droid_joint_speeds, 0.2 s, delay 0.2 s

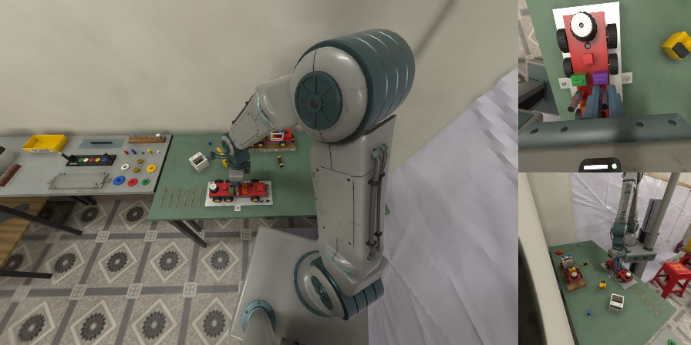R joints -42 24 13 122 -1 32 -54, 306 360 71, -3 8 -100, 95 31 0, 11. Torso joints 457. Base. Camera -9 186 675, 52 14 -84, 28 -96 1

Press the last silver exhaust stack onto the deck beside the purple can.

[0.01, 0.00, 0.00, 0.01, 0.00, -0.01, -0.01, 1.00, -0.001, 0.000, 0.000, 0.00]
